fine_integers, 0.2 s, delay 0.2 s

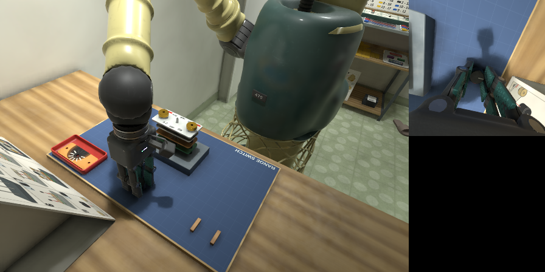R 743 28 838, 0 0 -100, 98 20 0, 26. Camera 927 346 1291, -59 -47 -65, -68 73 10
74331,2772,83779,19842,24328,14,2631

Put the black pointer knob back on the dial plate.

73675,2600,90697,19842,24325,27,50
